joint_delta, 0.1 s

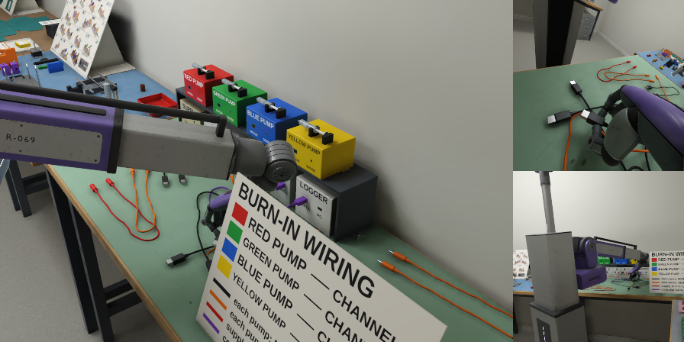R joints 1 75 185 15 -109 -136, 578 19 833, -10 -17 -98, -76 64 -3, 0, tips 18 34 105, 19 60 104, 7 32 70, -8 28 64, -17 31 55. Torso joints 704. Base. Camera 483 -861 1530, 16 84 -51, 98 -20 -1

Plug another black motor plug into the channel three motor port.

R510505485553540585501t500509494i501490494m500500500r500500498l500500501 B500500500
